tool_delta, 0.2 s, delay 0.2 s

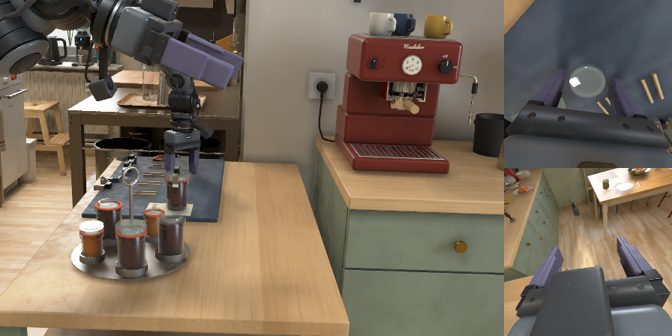R -28 74 669, 93 36 -8, -8 -1 -100, 94. L -182 473 1572, -1 100 0, -70 0 -72, 74. Base. Camera 1302, 1 28 96, 100 -4 0

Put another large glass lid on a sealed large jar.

R500500500 L500500500500500500495 B500500500
